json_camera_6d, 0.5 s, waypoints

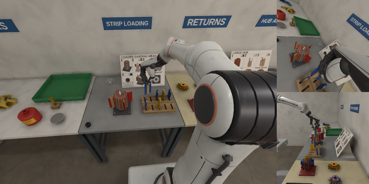R 59 -68 764, 0 74 68, -63 -53 57, 2, tips 21 54 176, 33 78 178, 9 78 177, -14 61 79, -31 60 72. Base. Camera 756, 0 -72 -69
{"arm": {"position": [0.059, -0.068, 0.764], "rotation": [-0.774, 0.427, -0.468, -0.633, -0.526, 0.568], "gripper": 0.002, "thumb": [0.021, 0.054, 0.176], "index": [0.033, 0.078, 0.178], "middle": [0.009, 0.078, 0.177], "ring": [-0.014, 0.061, 0.079], "little": [-0.031, 0.060, 0.072]}, "base": [0.000, 0.000, 0.000]}

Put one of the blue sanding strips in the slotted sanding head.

{"arm": {"position": [-0.089, -0.104, 0.745], "rotation": [-0.994, 0.071, -0.086, -0.112, -0.685, 0.719], "gripper": 0.000, "thumb": [0.025, 0.087, 0.161], "index": [0.030, 0.061, 0.171], "middle": [0.008, 0.064, 0.169], "ring": [-0.014, 0.062, 0.079], "little": [-0.031, 0.060, 0.072]}, "base": [0.000, 0.000, 0.000]}
